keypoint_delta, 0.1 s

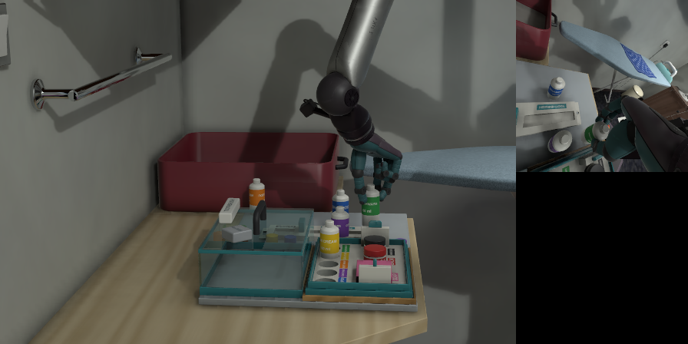R 210 420 1597, -1 100 0, 74 1 67, 27, tips 15 23 124, 24 65 125, 6 65 125, -10 40 59, -21 40 53. Base. Camera 541, 0 23 97, 100 2 0

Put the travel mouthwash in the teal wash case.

R466466477512501510488501491t502517496i498490497m499493497r500501499l500501499
